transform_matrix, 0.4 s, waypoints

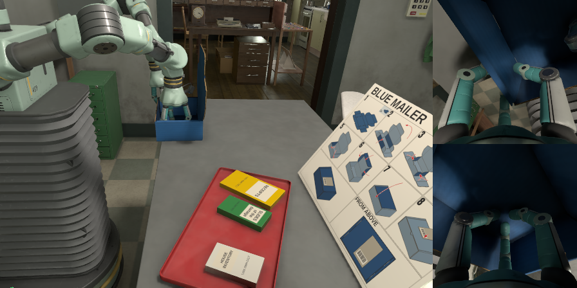R 537 -40 854, 1 1 -100, 32 -95 0, 18, tips 0 -17 143, 14 9 143, -15 9 143. L 505 109 872, 19 0 -98, 4 -100 1, 25, tips 0 25 145, 16 -10 144, -15 -10 144. Base. Camera 583 -1014 1308, 9 88 -47, 100 -8 4
right matrix: 0.947 0.322 0.008 0.537 0.322 -0.947 0.007 -0.040 0.010 -0.004 -1.000 0.854; gripper: 0.018; thumb: 0.000 -0.017 0.143; index: 0.014 0.009 0.143; middle: -0.015 0.009 0.143
left matrix: 0.980 0.042 0.193 0.505 0.043 -0.999 0.000 0.109 0.192 0.008 -0.981 0.872; gripper: 0.025; thumb: 0.000 0.025 0.145; index: 0.016 -0.010 0.144; middle: -0.015 -0.010 0.144
base: 0.000 0.000 0.000

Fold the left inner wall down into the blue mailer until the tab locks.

right matrix: 0.946 0.323 0.000 0.535 0.323 -0.946 -0.003 -0.041 -0.001 0.003 -1.000 0.840; gripper: 0.033; thumb: 0.000 -0.025 0.146; index: 0.021 0.012 0.146; middle: -0.021 0.012 0.146
left matrix: 0.981 0.045 0.190 0.505 0.045 -0.999 0.003 0.110 0.190 0.005 -0.982 0.877; gripper: 0.000; thumb: 0.000 0.007 0.139; index: 0.001 -0.001 0.136; middle: 0.000 0.000 0.136
